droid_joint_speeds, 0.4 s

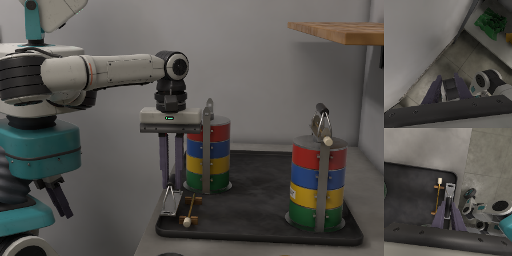R joints 76 142 -71 134 -75 90 -46, 120 -500 900, 0 -1 -100, -64 77 -1, 17. L joints -46 8 -10 134 7 -68 9, 211 158 589, 29 -21 -93, -6 -98 21, 40. Torso joints 267. Base. Camera -541 -1242 1265, 68 70 -24, 72 -70 0

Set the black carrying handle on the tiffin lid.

[-0.20, -0.29, 0.98, -0.16, 0.61, 0.53, 0.26, 1.00, 0.00, 0.00, 0.00, 0.00, 0.00, 0.00, 0.00, 0.69, 0.001, 0.000, 0.000, 0.000]
